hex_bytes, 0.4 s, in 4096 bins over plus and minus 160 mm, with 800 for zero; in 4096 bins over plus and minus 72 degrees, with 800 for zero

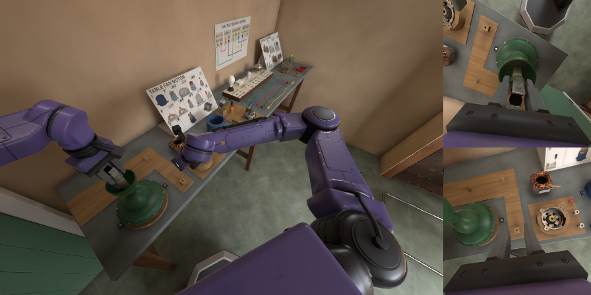R -155 465 338, -45 82 36, 62 0 78, 30. L -336 404 242, -1 100 0, -36 0 -93, 33. Base. Camera 1432, 0 75 66, 100 0 0

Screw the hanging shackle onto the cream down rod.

800800800800800800ADA80580A8017FB7F9BC2C07800800800
